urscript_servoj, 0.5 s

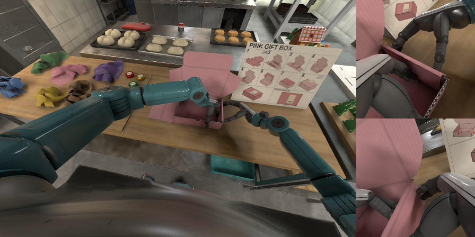R joints 27 38 -34 84 98 -33 16, 529 -148 54, -3 91 -42, 100 -1 -9, 96, tips 14 -11 123, 21 107 123, 4 106 126. L joints 68 9 -81 76 62 -57 48, 473 -92 44, -37 -24 -90, -86 46 23, 94, tips 16 8 123, 21 -96 126, 4 -106 126. Torso joints 349. Base. Camera 123 14 542, 54 11 -83, 19 -98 0
servoj([0.4730, 0.6701, -0.5957, 1.4710, 1.7156, -0.5802, 0.2815]) # right
rq_move(0) # right
set_thumb([0.014, -0.011, 0.123]) # right
set_index([0.021, 0.107, 0.123]) # right
set_middle([0.004, 0.106, 0.126]) # right
servoj([1.1851, 0.1519, -1.4118, 1.3286, 1.0826, -0.9898, 0.8296]) # left
rq_move(4) # left
set_thumb([0.016, 0.008, 0.123]) # left
set_index([0.021, -0.096, 0.126]) # left
set_middle([0.004, -0.106, 0.126]) # left
set_torso([0.349])
set_base([0.000, 0.000, 0.0000])

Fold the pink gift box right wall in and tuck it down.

servoj([0.4732, 0.6633, -0.6094, 1.4785, 1.6937, -0.5616, 0.3046]) # right
rq_move(27) # right
set_thumb([0.018, -0.007, 0.123]) # right
set_index([0.022, 0.095, 0.127]) # right
set_middle([0.004, 0.105, 0.126]) # right
servoj([1.1826, 0.1460, -1.4081, 1.3264, 1.0995, -0.9716, 0.7980]) # left
rq_move(2) # left
set_thumb([0.013, 0.007, 0.123]) # left
set_index([0.031, -0.099, 0.126]) # left
set_middle([0.004, -0.106, 0.125]) # left
set_base([0.000, 0.000, -0.0004])
